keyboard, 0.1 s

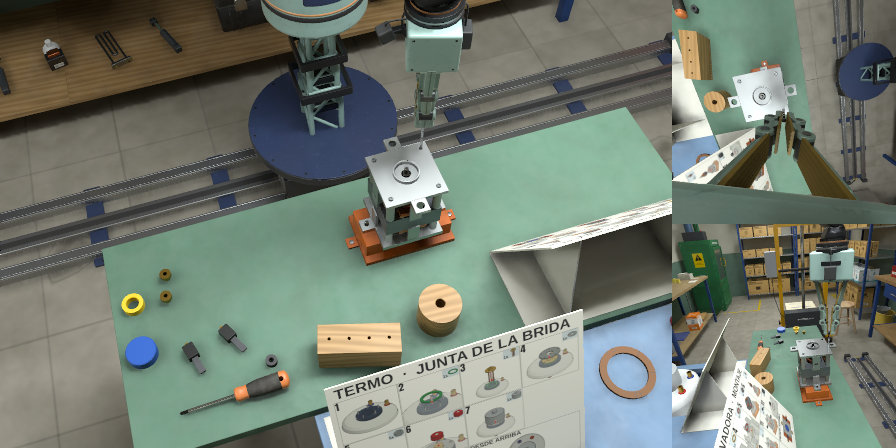R 127 989 851, 1 100 1, 3 -1 100, 7. Base. Camera 1286, -2 85 53, 100 3 0

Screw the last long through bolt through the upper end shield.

> f12 x7
